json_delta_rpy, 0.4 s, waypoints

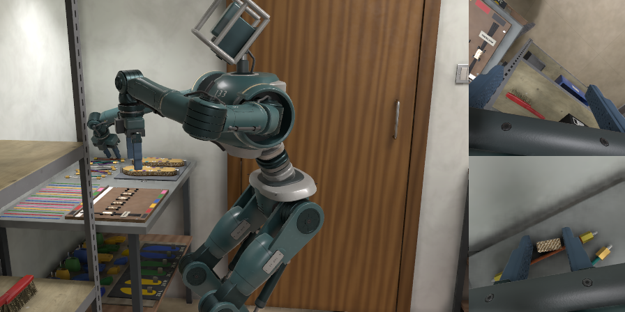R 369 -729 18, -35 -41 -85, -75 66 -1, 41. L 401 162 231, 0 0 -100, 0 100 0, 110. Base. Camera 582 1465 582, -33 -91 -26, -94 34 0

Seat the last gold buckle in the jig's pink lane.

{"right": {"position": {"x": -0.6, "y": 0.2, "z": -0.2}, "rotation": {"roll": 0.0, "pitch": 0.0, "yaw": -0.2}, "grip": 0.23}, "left": {"position": {"x": 0.1, "y": 0.0, "z": 0.0}}, "base": {"forward": 0.1, "left": 0.1, "turn_left": 0.0}}
